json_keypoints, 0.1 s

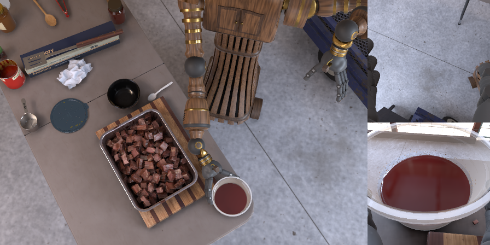R 800 106 916, 62 71 -34, 77 -63 10, 126, tips 0 -83 140, 23 87 139, 0 79 144, -23 79 144. L 416 371 1318, 50 -2 -87, -43 -87 -23, 126, tips 0 76 145, 23 -74 147, 0 -74 147, -23 -74 147. Camera 1276 66 2868, -35 -10 -93, -25 97 -1
{"right": {"points": [725.3, 21.5, 956.8, 743.5, 152.2, 908.5, 856.1, 60.3, 923.4], "thumb": [0.0, -83.0, 140.2], "index": [23.0, 86.9, 139.3], "middle": [0.0, 79.2, 143.7], "ring": [-23.0, 79.2, 143.7]}, "left": {"points": [356.1, 372.7, 1422.4, 384.4, 307.0, 1301.5, 447.1, 434.6, 1335.1], "thumb": [0.0, 75.8, 144.9], "index": [23.0, -74.1, 146.5], "middle": [0.0, -74.1, 146.5], "ring": [-23.0, -74.1, 146.5]}}

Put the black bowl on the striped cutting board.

{"right": {"points": [724.8, 20.9, 957.4, 743.0, 151.5, 909.0, 855.6, 59.6, 924.0], "thumb": [0.0, -80.4, 141.8], "index": [23.0, 85.5, 140.1], "middle": [0.0, 74.2, 146.7], "ring": [-23.0, 74.2, 146.7]}, "left": {"points": [356.5, 372.1, 1422.6, 384.8, 306.3, 1301.8, 447.8, 433.7, 1335.4]}}
